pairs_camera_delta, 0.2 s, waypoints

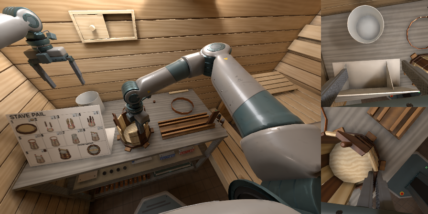R -108 128 590, 0 71 71, 69 51 -51, 8. L -484 -123 561, 0 71 70, 97 -17 17, 128. Base. Camera 1508, 0 -71 -71

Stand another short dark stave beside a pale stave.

R: position x=+0 y=+1 z=+0 rotation rx=-0.1 ry=+0.1 rz=-0.1 grip=+12 | L: position x=+0 y=+0 z=+0 | base forward=+0 left=+0 turn_left=+0.0
